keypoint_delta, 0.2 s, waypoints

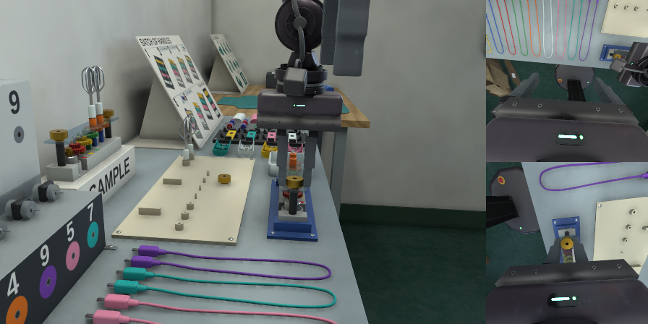R 79 197 584, 0 100 0, -99 0 11, 24. L 85 19 392, 0 100 0, 9 0 100, 110. Base. Camera 1082, 1 29 96, 100 -2 0

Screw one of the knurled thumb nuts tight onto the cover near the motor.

R500500500489499482511499517 L500500500500500501500500501 B500500500
